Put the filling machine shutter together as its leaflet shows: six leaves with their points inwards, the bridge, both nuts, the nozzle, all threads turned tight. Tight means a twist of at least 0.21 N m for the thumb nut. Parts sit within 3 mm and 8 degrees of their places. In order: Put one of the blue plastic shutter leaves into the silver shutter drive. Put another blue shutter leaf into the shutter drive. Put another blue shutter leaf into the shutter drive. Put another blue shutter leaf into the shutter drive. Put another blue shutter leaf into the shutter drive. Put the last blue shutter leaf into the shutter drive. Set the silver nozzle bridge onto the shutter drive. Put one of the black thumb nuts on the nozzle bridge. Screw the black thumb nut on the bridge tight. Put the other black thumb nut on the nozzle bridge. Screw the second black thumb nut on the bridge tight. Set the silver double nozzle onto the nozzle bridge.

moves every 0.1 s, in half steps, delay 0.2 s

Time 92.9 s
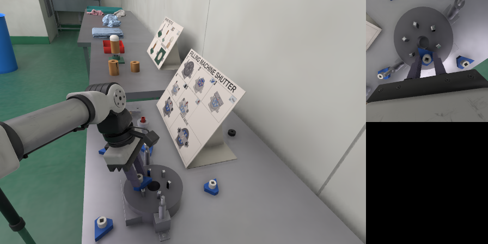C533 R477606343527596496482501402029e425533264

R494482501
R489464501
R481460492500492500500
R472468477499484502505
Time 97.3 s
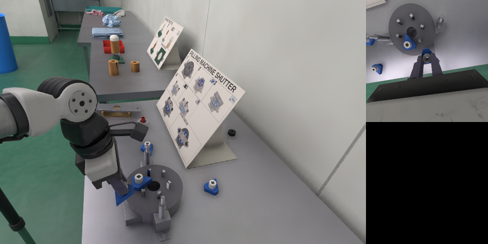C533 R475592331527596510534500406019e409527255

R565516575
R549524557
R530526537
R513518516
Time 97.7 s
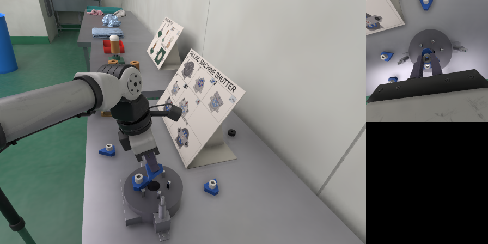C533 R489594348526596509534500406019e428529267

R505506504
hold
hold
R498506499
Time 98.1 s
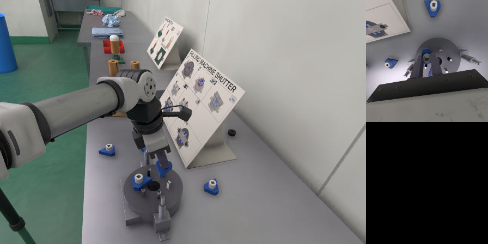C533 R492597351527596510534500406019e430530269

R500514497
R501520498
R500524500
R500524500
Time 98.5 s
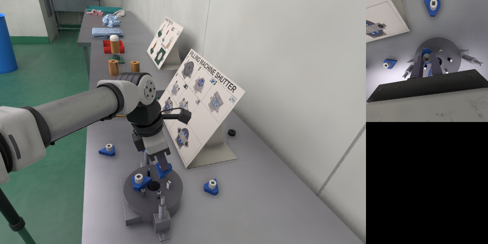C533 R492600350527596510534500406019e430531269

R500524500
R500520500
R500514500
hold
